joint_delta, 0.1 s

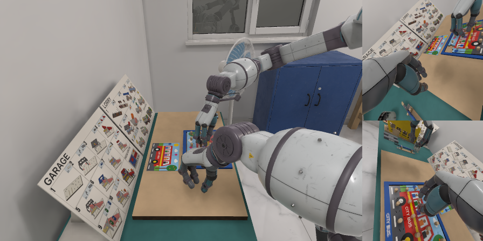R joints 67 43 -71 99 68 -48 -8, 677 -64 885, 2 4 -100, 52 85 4, 18, tips 22 39 153, 34 77 154, 9 77 154. L joints 74 62 -76 107 62 -47 19, 681 260 944, 0 0 -100, -86 51 0, 18, tips 21 -39 154, 34 -77 155, 9 -77 154. Torso joints 538. Base. Camera 647 749 1451, 14 -86 -50, -99 -15 -3

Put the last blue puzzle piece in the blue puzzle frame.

R455562533561361497709500t500499500m500500500 L500500500499501500499500t500500500i500499500m500499500 B500500500
